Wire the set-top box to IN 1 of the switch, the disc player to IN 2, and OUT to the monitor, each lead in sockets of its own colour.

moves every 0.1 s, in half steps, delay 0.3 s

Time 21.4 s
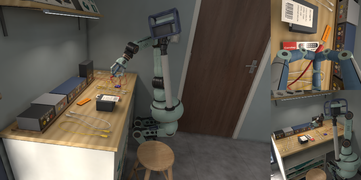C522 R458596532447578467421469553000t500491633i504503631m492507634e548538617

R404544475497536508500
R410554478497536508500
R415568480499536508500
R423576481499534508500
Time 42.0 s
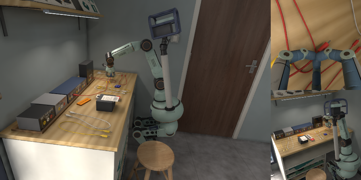C522 R445631643498587549585476546000t500493634i507503630m495505634e526545612

R526426436500472500500
R525430428502470500500
R515446417502470500500
R504462408500470498500
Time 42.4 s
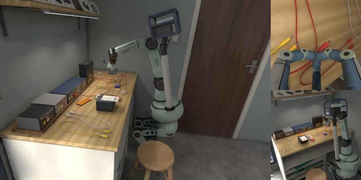C522 R450617630489587548575476561000t500493634i507503630m495505634e539540611

R497474401500470498500
R493482399500472500500
R491486397500472500500
R491486397500470500500
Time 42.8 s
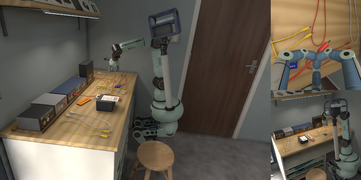C522 R451609613480586546561474575000t500493634i507503630m495505634e545538612

R491484395500470502500
R491486397500472502500
R491486397500472500500
R492488405500472500500
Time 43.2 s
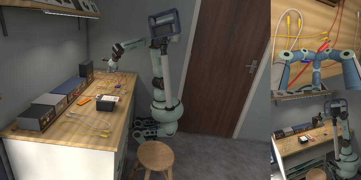C522 R449605587468586540541474587000t500493634i507503630m495505634e541539610

R495492441500482500500
R498498482
hold
R500500502498500500500
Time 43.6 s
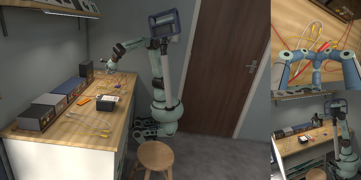C522 R447603570462585536527473593000t500493634i507503630m495505634e536541605

hold
hold
R490504479500484502500
R480510454500466502500
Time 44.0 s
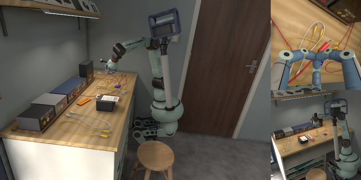C522 R447603570462586535527474593000t500493634i507503630m495505634e537541605

R471512437502454502500
R468514431502448502500
R466516427500446502500
R466516427498444502500
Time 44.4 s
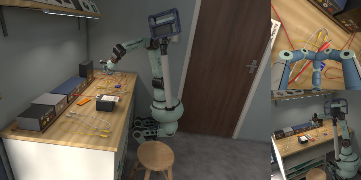C522 R443605562455585526506474596000t500493634i507503630m495505634e535541604

R466518427498444502500
R464518427500444502500
R462520428500446504500
R462524430498444504500
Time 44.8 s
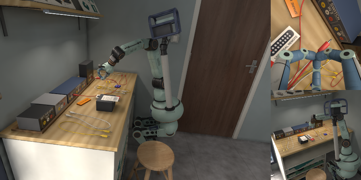C522 R436608545447585506467473591000t500493634i507503630m494505634e532543600

R462526432498444502500
R462530432498444502500
R460532428498446502500
R459534424498452502500
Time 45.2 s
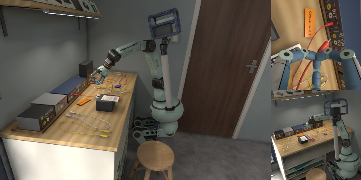C522 R426614527449584481430472566000t500493634i507503630m494505634e525546595

R461538418498470502500
R465542415
R470546407498510502500
R476548409498526502500
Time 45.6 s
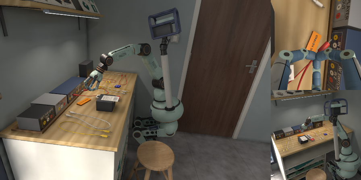C522 R419621512455583467415472545000t500493634i507503630m494505634e514555586

R483552418498538502500
R490554433498544502500
R498550456500540502500
R502542476500534502500
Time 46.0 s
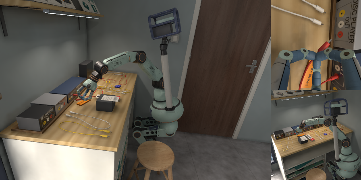C522 R413631493450583474423472558000t500493634i507503630m494505634e506569569

R505530490498524500500
R504520496500516500500
R502510498
R502504498500504500500
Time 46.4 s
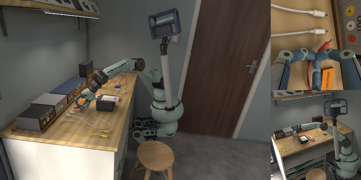C522 R413641487445583488442473576000t500493634i507503630m494505634e505579559

R500500502
hold
hold
hold
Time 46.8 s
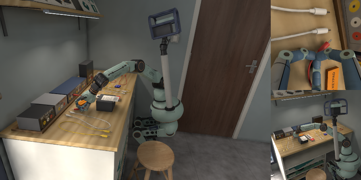C522 R414642487445583490444472578000t500493634i507503630m494505634e505580558

Rt500513489i489495491m518488483
Rt500501494i499500497m505495492
Rt500488499i510506501m490503497
Rt500484499i514509503m485507499
Rt500483501i512508504m483508501
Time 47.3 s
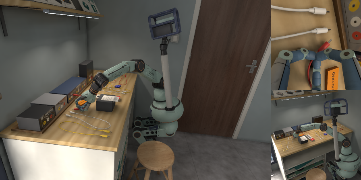C522 R414642487445583490444472578000t500492634i507503630m494505634e505580558

Rt500492500m490506501
Rt500498500m496502501
Rt500501500
Rm501500500
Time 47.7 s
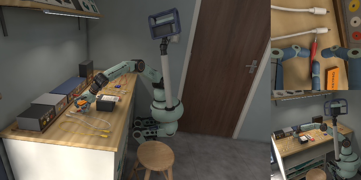C522 R414642487445583490444472578032t500475633i520511633m479512632e505580558

hold
hold
hold
R500496500
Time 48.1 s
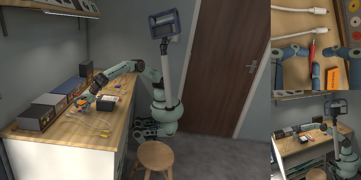C522 R414642487445583490444472578032t500476633i520512633m479512633e505580558

R500488500
R502478500500498500500
R506470501
R510466501502500500500
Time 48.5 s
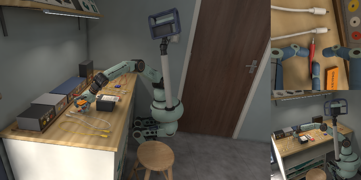C522 R414641487445583490444472578032t500476633i520512633m479512633e505580558

R512464501
R510472501
R506486501
hold
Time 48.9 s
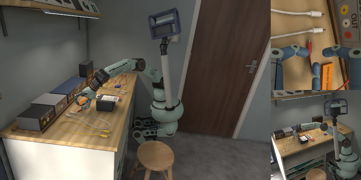C522 R415634487445583490444472578032t500476633i520512633m479512633e507577559

hold
hold
R504492518
R510482541500502500500
R516474566498504500500
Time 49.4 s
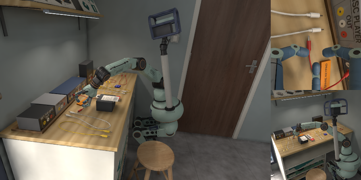C522 R416632487445583490444472578032t500476633i520512633m479512633e507576559

R521476580500506498500
R526480595500506498500
R527484601500506500500
R527484601500506500500
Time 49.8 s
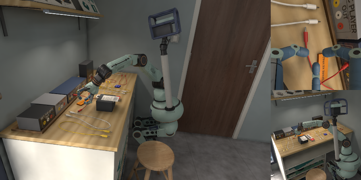C522 R419628498444583491445472579032t500476633i520512633m479512633e511564570

R525484601502506498500
R525484601502506498500
R525486599500506498500
R527486599500508498500
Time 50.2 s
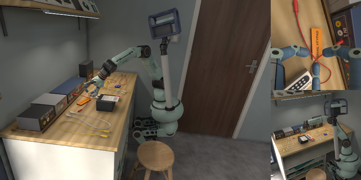C522 R425624519444582493449472581032t500476633i520512633m479512633e520551587

R527484601
R525484601502506498500
R525486601502508498500
R525486599500508500500
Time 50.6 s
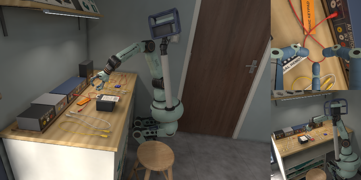C522 R430621541444583495452472583032t500476633i520512633m479512633e530543601

R525484599500506500500
R527484601502506498500
R525486599502506498500
R525486599500506498500
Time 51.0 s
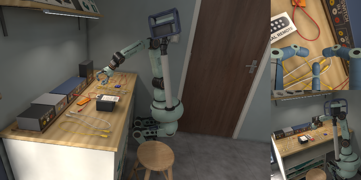C522 R437617567444583498456472586032t500476633i520512633m479512633e543539611

R525484599500508500500
R525484599502508500500
R525486599502506498500
R525486599502506498500
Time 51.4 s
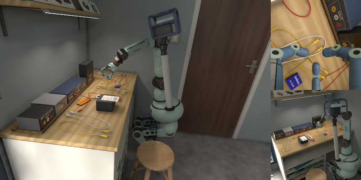C522 R442615586444583500459473587032t500476633i520512633m479512633e556537616

R523486596502506500500
R521488580500506500500
R515490562
R507496535502502498500
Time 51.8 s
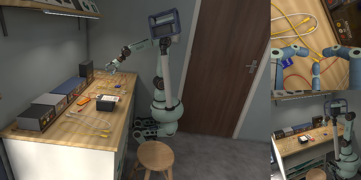C522 R448611610444583503464472589032t500476633i520512633m479512633e567536613

hold
R500500500
hold
B499500500
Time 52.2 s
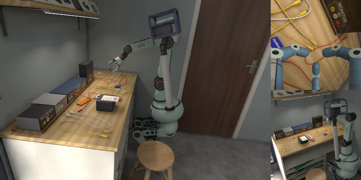C522 R450610619445583504465473590032t500476633i520512633m479512633e569536609

B493498500
B483495500
B471491500
B461487500
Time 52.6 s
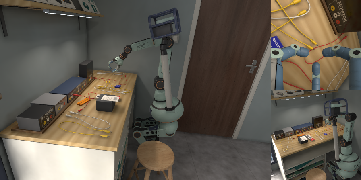C522 R451610619445583504465472590032t500476633i520512633m479512633e570536610

B452485499
B446483499
B441482499
B439481500
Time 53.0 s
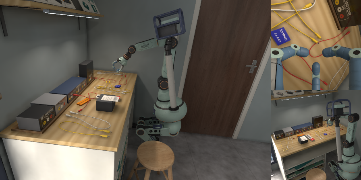C522 R465610622445583504465472590032t500476633i520512633m479512633e586536613

B441482500
B444483500
B449484499
B457486499
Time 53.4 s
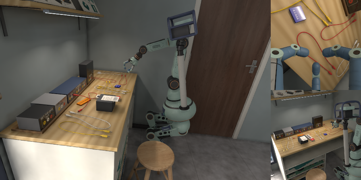C522 R492610628445583504466472590032t500476633i520512633m479512633e613536619

B467490500
R496502500 B478493500
B489497500
hold
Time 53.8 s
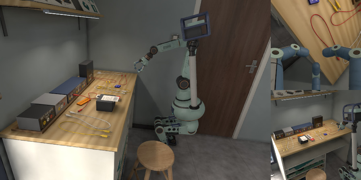C522 R515609633445583504466472590032t500476633i520512633m479512633e633536624

B500503500
B498506500
B495508500
B494510500
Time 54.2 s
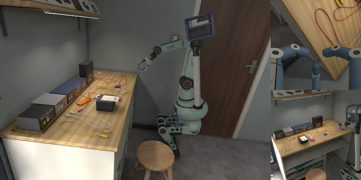C522 R517610634445583505466472590032t500476633i520512633m479512633e636536624

B493512500
B491514499
B490517499
B489519500
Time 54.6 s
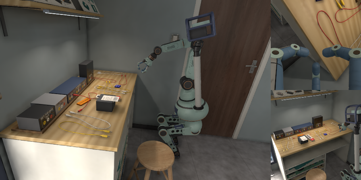C522 R519610630445583504466472590032t500476633i520512633m479512633e638536619

B488521500
B487523500
B486525500
B485527500
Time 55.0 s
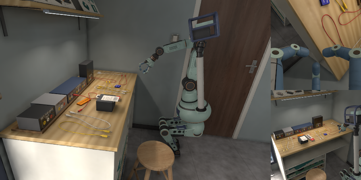C522 R523610622445583505466472590032t500476633i520512633m479512633e642536611

B484529499
B483530499
B482532500
B481533500
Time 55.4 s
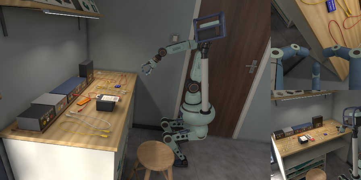C522 R528610610445583505466472590032t500476633i520512633m479512633e648536598

B480534500
B480536499
B480536499
B479537499
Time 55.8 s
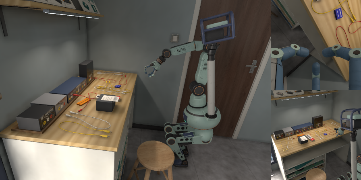C522 R535610595445583505466472590032t500476633i520512633m479512633e655536583

B478539500
B478540500
B478540500
B477539499
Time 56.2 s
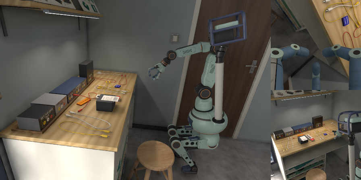C522 R543610579445583505466472590032t500476633i520512633m479512633e662536566

B477539499
B478540500
B478540500
B478539499
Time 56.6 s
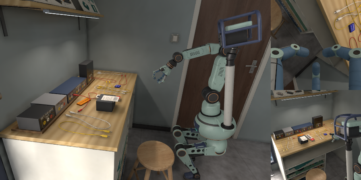C522 R551610560445583505466472590032t500476633i520512633m479512633e671536548

B478539499
B478539500
B478538500
B479536499
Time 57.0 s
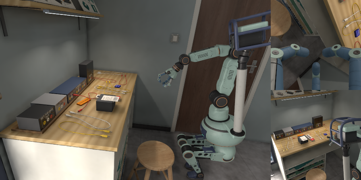C522 R559610542445583505466472590032t500476633i520512633m479512633e679536530

B480535499
B481535500
B481534500
B482532500
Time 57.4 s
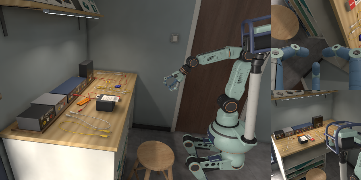C522 R567610525445583505467472590032t500476633i520512633m479512633e686536512

B483530499
B484529499
B485527500
B485525500
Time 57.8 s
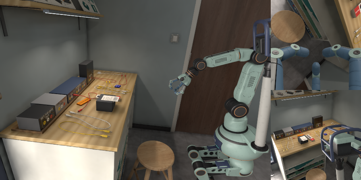C522 R574610510445583505467472590032t500476633i520512633m479512633e693536497

B486523500
B488521500
B490520500
B491518499
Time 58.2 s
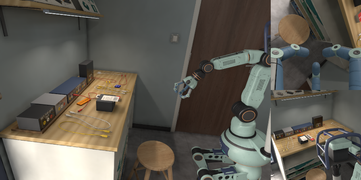C522 R579610498445583505467472590032t500476633i520512633m479512633e698536486

B491515499
B493512500
B494510500
B495508500
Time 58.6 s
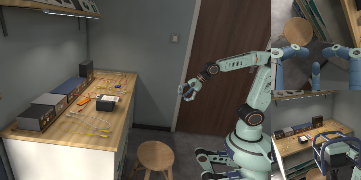C522 R583610489445583505467472590032t500476633i520512633m479512633e702536477

B497506500
hold
B500501500
B501503500
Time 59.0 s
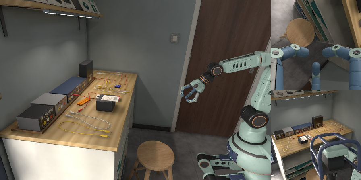C522 R585610485445583505467472590032t500476633i520512633m479512633e704536473

B503506500
B505510500
B507513500
B509517500
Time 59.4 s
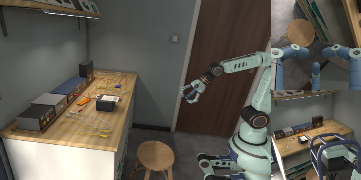C522 R584610483445583505467472590032t500476633i520512633m479512633e703536472

B511520500
B513523500
B514525500
B515528500
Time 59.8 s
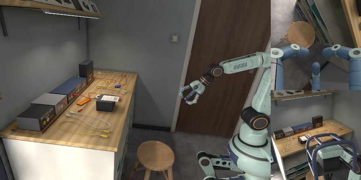C522 R581610478445583505467472590032t500476633i520512633m479512633e698536465

B517530500
B518532500
B519534500
B520536500
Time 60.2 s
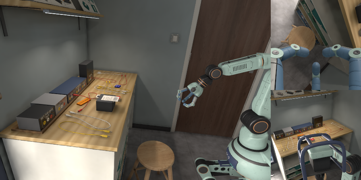C522 R573610467445583505467472590032t500476633i520512633m479512633e690536454

B520537500
B521538500
B521538500
B521538500
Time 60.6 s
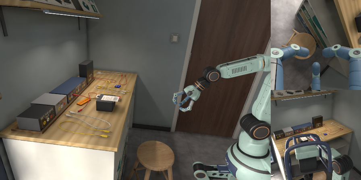C522 R563610452445583505467472590032t500476633i520512633m479512633e680536439

B521538500
B521538500
B521538500
B520537500
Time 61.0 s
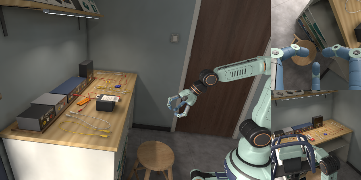C522 R552610437445583505467472590032t500476633i520512633m479512633e669536424

B520535500
B519533500
B517531500
B516529500
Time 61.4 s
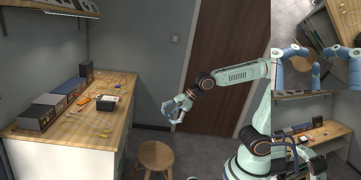C522 R542610421445583505467472590032t500476633i520512633m479512633e659536408

B515526500
B513523500
B511521500
B509518500
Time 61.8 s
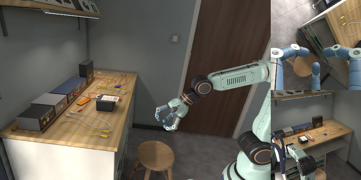C522 R533610409445583505467472590032t500476633i520512633m479512633e650536396

B508514500
B506510500
B504507500
B502504500
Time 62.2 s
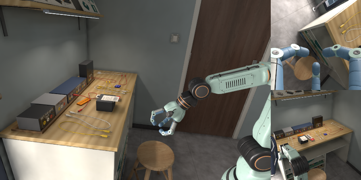C522 R527610400445583505467472590032t500476633i520512633m479512633e645536389

hold
hold
hold
B505502500
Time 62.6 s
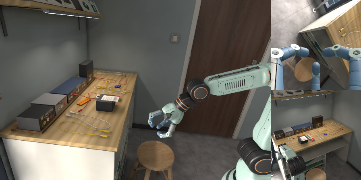C522 R525610398445583505467472590032t500476633i520512633m479512633e644536387

B514504500
B525507500
B534510500
B542512500
